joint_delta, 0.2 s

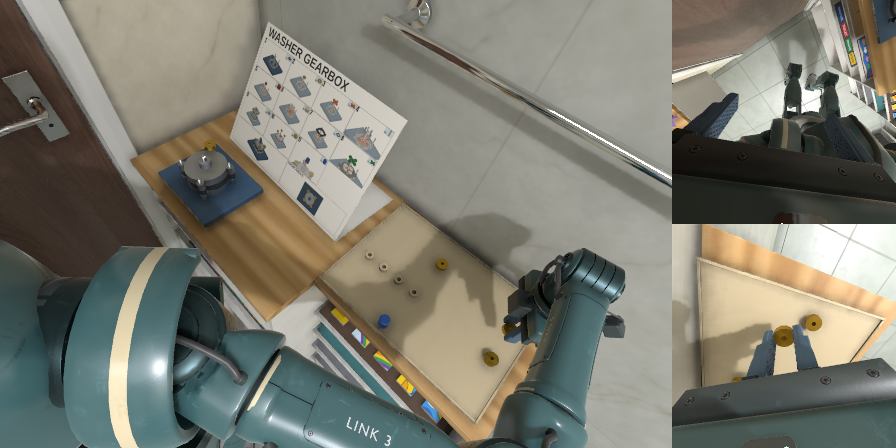R joints 101 118 -102 80 -94 86 -113, 150 -711 72, 1 0 -100, -97 26 -1, 23. L joints 167 54 -110 110 -33 115 -119, 240 243 454, 0 0 -100, 0 -100 0, 110. Torso joints 373. Base. Camera -56 -344 679, 57 -7 -82, -2 -100 8

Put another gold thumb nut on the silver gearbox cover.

R481509537583503527505490 B500500500
